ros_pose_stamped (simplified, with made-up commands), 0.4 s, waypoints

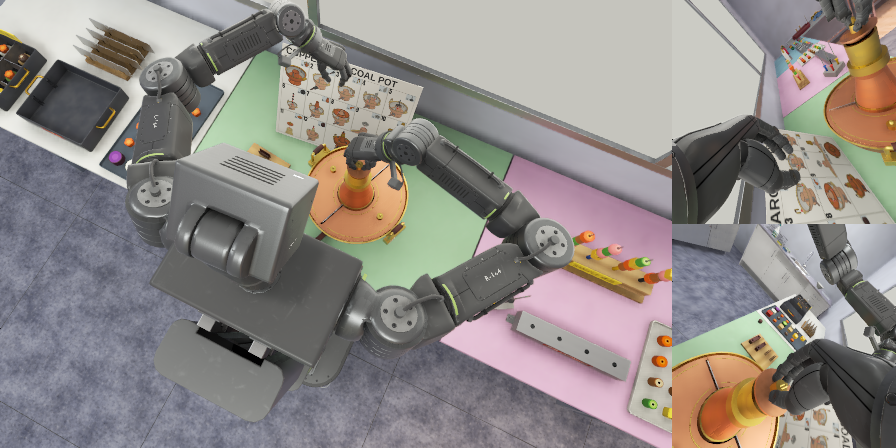R 390 -23 357, 3 3 -100, -9 100 3, 10, tips 13 27 104, 20 48 105, 6 51 106, -9 36 47, -18 35 43. L 588 136 333, 2 -9 -100, -21 97 -9, 21, tips 13 -23 105, 20 -56 106, 5 -56 105, -9 -34 55, -18 -33 50. Base. Camera 24 -140 1228, 24 12 -96, 43 -90 0
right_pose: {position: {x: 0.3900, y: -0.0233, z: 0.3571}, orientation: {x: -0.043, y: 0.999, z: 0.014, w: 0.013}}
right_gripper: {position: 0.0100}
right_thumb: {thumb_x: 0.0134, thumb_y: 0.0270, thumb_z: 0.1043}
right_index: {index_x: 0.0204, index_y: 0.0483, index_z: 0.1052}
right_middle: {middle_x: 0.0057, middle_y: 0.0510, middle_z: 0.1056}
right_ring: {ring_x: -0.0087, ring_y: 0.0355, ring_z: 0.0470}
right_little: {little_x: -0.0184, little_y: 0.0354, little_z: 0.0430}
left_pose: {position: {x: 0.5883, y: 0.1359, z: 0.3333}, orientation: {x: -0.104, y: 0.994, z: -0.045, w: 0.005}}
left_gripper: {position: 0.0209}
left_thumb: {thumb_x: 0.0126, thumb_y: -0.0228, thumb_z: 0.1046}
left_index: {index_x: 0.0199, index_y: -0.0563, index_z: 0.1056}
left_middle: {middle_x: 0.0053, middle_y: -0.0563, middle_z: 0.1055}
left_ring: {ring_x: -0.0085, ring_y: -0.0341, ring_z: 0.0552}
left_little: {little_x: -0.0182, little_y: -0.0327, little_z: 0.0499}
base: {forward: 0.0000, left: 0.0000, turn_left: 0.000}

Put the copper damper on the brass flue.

right_pose: {position: {x: 0.3902, y: -0.0240, z: 0.3474}, orientation: {x: -0.043, y: 0.999, z: 0.015, w: 0.014}}
right_gripper: {position: 0.0000}
right_thumb: {thumb_x: 0.0149, thumb_y: 0.0421, thumb_z: 0.0993}
right_index: {index_x: 0.0189, index_y: 0.0419, index_z: 0.1030}
right_middle: {middle_x: 0.0051, middle_y: 0.0421, middle_z: 0.1016}
right_ring: {ring_x: -0.0080, ring_y: 0.0342, ring_z: 0.0481}
right_little: {little_x: -0.0177, little_y: 0.0345, little_z: 0.0430}
left_pose: {position: {x: 0.5883, y: 0.1355, z: 0.3333}, orientation: {x: -0.103, y: 0.994, z: -0.046, w: 0.004}}
left_gripper: {position: 0.0210}
left_thumb: {thumb_x: 0.0128, thumb_y: -0.0231, thumb_z: 0.1047}
left_index: {index_x: 0.0204, index_y: -0.0563, index_z: 0.1056}
left_middle: {middle_x: 0.0053, middle_y: -0.0563, middle_z: 0.1054}
left_ring: {ring_x: -0.0085, ring_y: -0.0341, ring_z: 0.0545}
left_little: {little_x: -0.0180, little_y: -0.0327, little_z: 0.0499}
base: {forward: 0.0000, left: 0.0002, turn_left: 0.000}
